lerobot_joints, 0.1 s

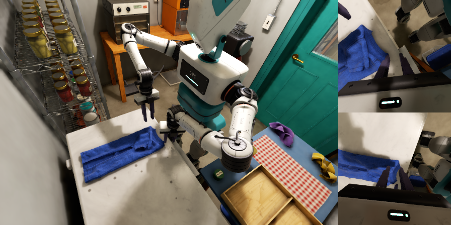R joints 109 37 -113 126 -86 58 -4, 356 -67 942, 5 24 -97, -100 1 -5, 34. L joints 98 35 -111 128 87 -67 -24, 311 93 888, -4 -10 -99, -90 43 -1, 36. Torso joints 382. Base. Camera 634 464 1646, -42 -53 -73, -83 54 9
{"right_j1.pos": 109.2, "right_j2.pos": 36.9, "right_j3.pos": -113.4, "right_j4.pos": 125.8, "right_j5.pos": -86.0, "right_j6.pos": 57.7, "right_j7.pos": -4.1, "right_grip.pos": 27, "left_j1.pos": 98.2, "left_j2.pos": 35.0, "left_j3.pos": -111.4, "left_j4.pos": 127.9, "left_j5.pos": 87.2, "left_j6.pos": -67.2, "left_j7.pos": -24.0, "left_grip.pos": 28, "t1.pos": 381.6, "forward.pos": 0.0, "left.pos": 0.0, "turn_left.pos": 0.0}

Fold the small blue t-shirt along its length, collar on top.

{"right_j1.pos": 109.2, "right_j2.pos": 36.9, "right_j3.pos": -113.4, "right_j4.pos": 125.7, "right_j5.pos": -86.0, "right_j6.pos": 57.7, "right_j7.pos": -4.1, "right_grip.pos": 27, "left_j1.pos": 99.9, "left_j2.pos": 35.7, "left_j3.pos": -109.1, "left_j4.pos": 126.7, "left_j5.pos": 90.9, "left_j6.pos": -68.6, "left_j7.pos": -21.6, "left_grip.pos": 28, "t1.pos": 381.6, "forward.pos": 0.2, "left.pos": 0.0, "turn_left.pos": 0.0}
